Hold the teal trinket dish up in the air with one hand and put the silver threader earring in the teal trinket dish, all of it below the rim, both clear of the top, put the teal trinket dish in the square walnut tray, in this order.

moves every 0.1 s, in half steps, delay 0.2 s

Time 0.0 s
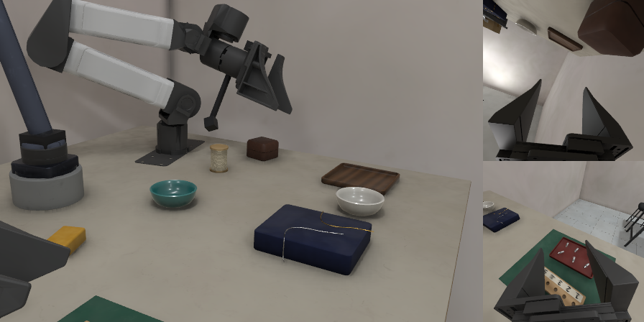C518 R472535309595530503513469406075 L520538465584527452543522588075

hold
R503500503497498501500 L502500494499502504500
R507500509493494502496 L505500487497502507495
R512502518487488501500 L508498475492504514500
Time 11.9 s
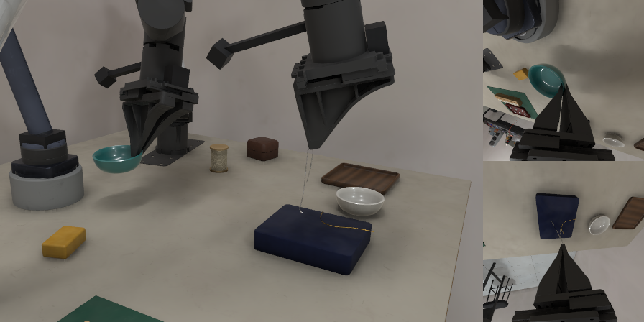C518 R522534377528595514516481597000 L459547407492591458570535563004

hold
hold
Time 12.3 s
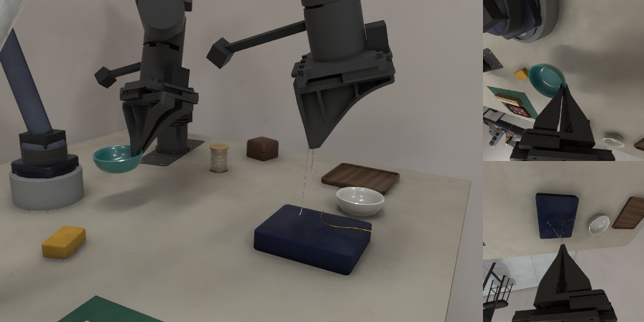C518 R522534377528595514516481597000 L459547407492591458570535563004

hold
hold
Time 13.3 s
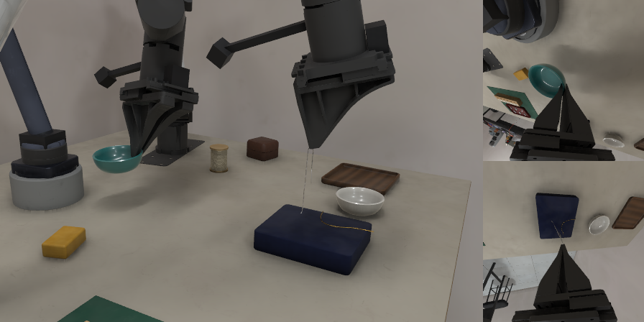C518 R522534377528595514516481597000 L459547407492591458570535563004

hold
hold
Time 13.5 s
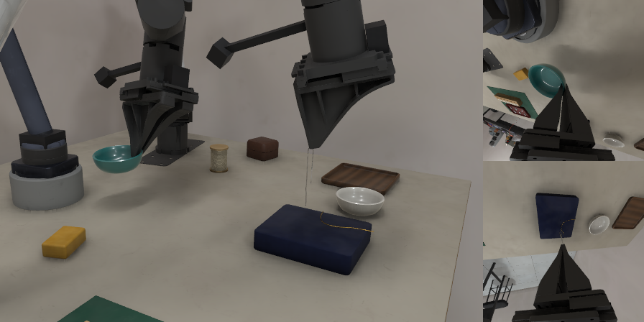C518 R522534377528595514516481597000 L459547407492591458570535563004

hold
hold
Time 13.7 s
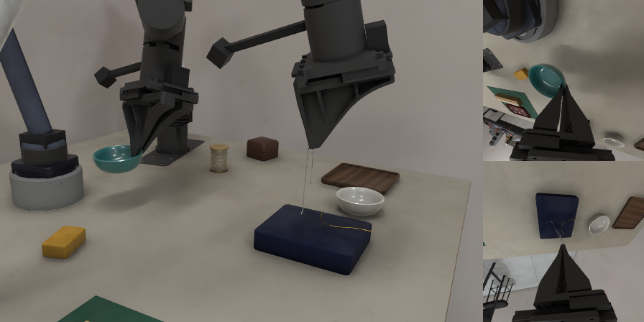C518 R522534377528595514516481597000 L459547407492591458570535563004

hold
hold
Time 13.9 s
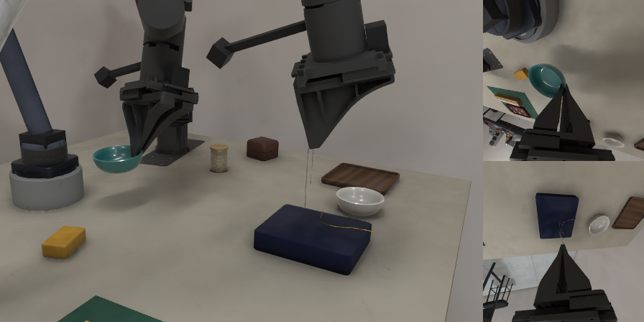C518 R522534377528595514516481597000 L459547407492591458570535563004

hold
hold
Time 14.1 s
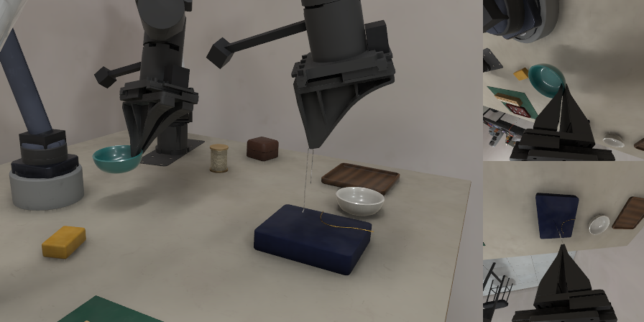C518 R522534377528595514516481597000 L459547407492591458570535563004

hold
hold
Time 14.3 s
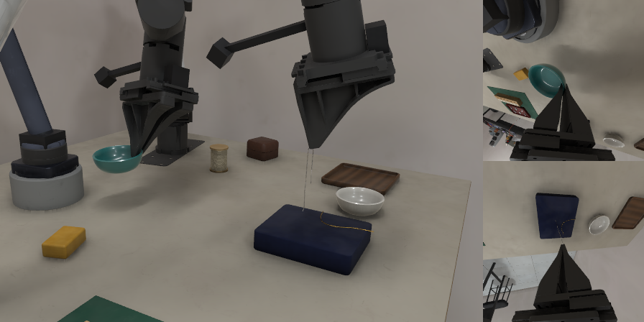C518 R522534377528595514516481597000 L459547407492591458570535563004

hold
hold
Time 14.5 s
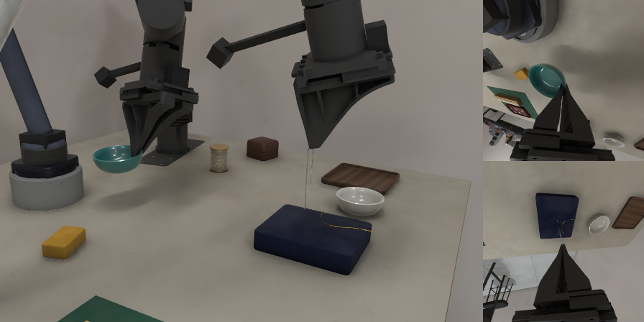C518 R522534377528595514516481597000 L459547407492591458570535563004

hold
hold
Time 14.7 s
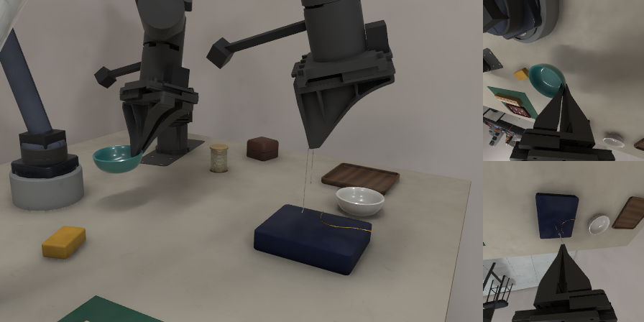C518 R522534377528595514516481597000 L459547407492591458570535563004

hold
hold
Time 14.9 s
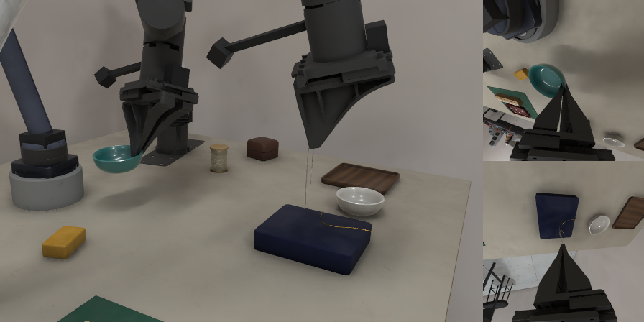C518 R522534377528595514516481597000 L459547407492591458570535563004

hold
hold
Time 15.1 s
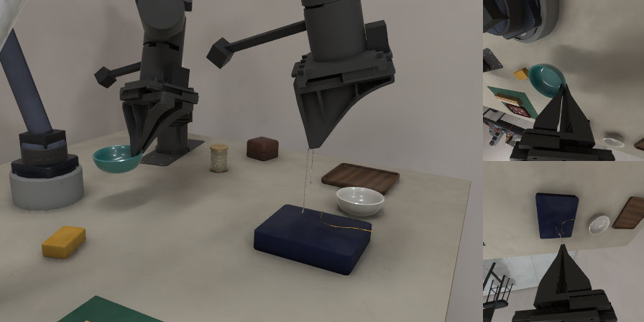C518 R522534377528595514516481597000 L459547407492591458570535563004

hold
R495494507504502501500 L518498498499494502500
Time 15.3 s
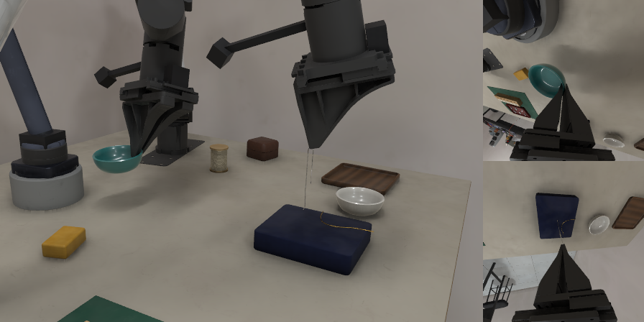C518 R522534377528595514516481597000 L459547407492591458570535563004

R493486512506504502500 L539500500497486501500
R489472524509508504500 L568500503495478502500
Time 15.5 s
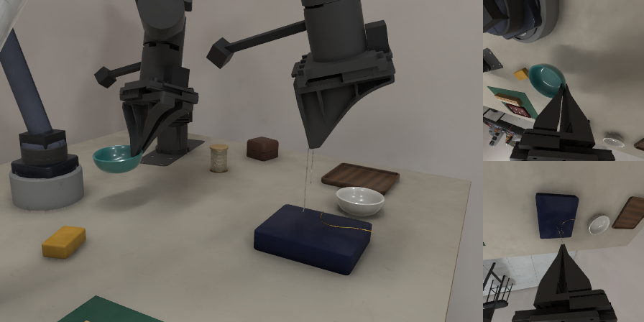C518 R522534378528595514516481597000 L459547407492591458569535563004

R486462535514510503500 L593500504493470502500
R480456552518512505500 L611500502492464503500
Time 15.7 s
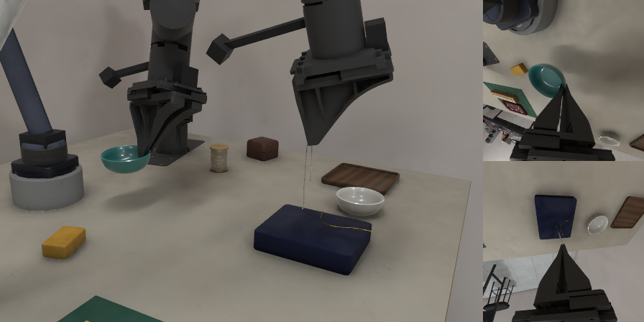C518 R522532379528595515518479596000 L463547407494590457566536566004

R476454562521516506500 L619500503492460503500
R473458569524516505500 L621500504492458503500
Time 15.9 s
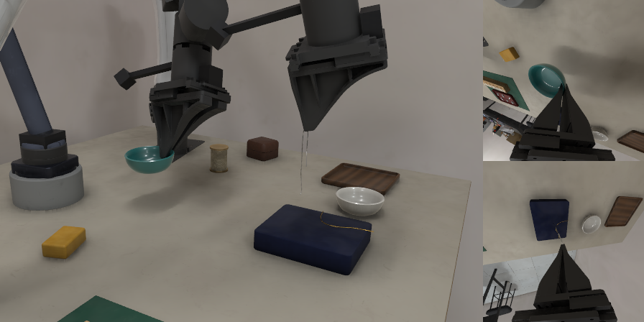C518 R520529383528594519521475594000 L473547408498589455558537572004

R474468572524516505500 L620500506490458503500
R476476568519514505500 L616500504490460503500
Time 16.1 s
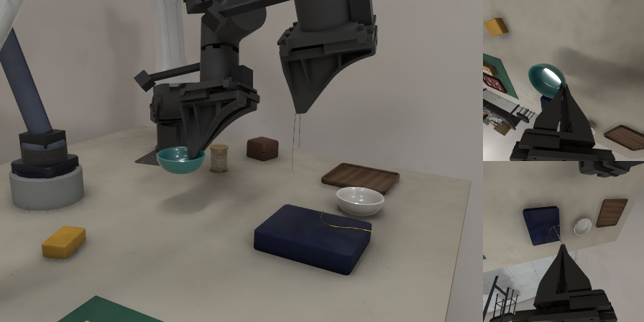C518 R518524389527593524526469591000 L484547408503588453548539578004

R477484560518512505500 L610500504492464503500
R482490547514510503500 L588500504492472503500
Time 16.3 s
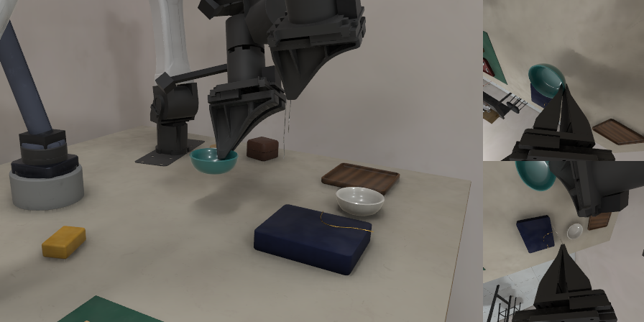C518 R516522395527592530531462587000 L495547409509587452537542583004

R489494534510506502500 L563500503495480502500
R495498519 L533498502497488503500
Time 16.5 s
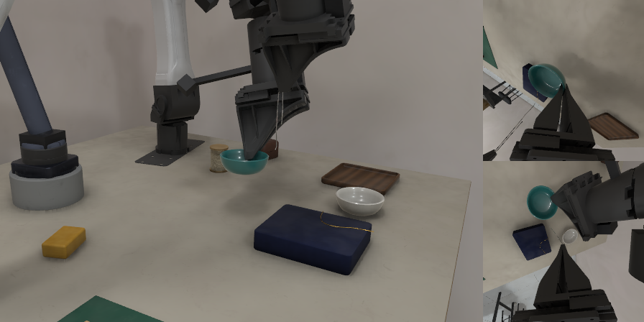C518 R514521400527590533535459584000 L505547409514586452527544586004

L513498499497494501500
L503498497
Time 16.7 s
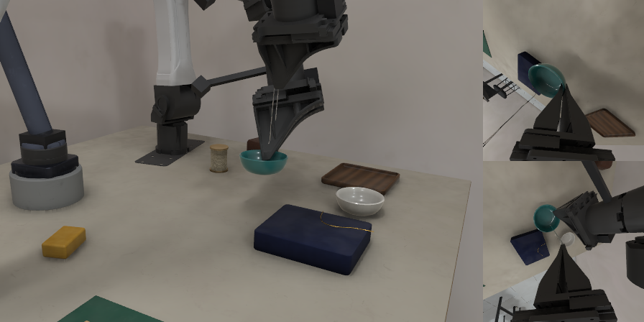C518 R513520403527590535537457582000 L511548410516586452522545587004

hold
hold
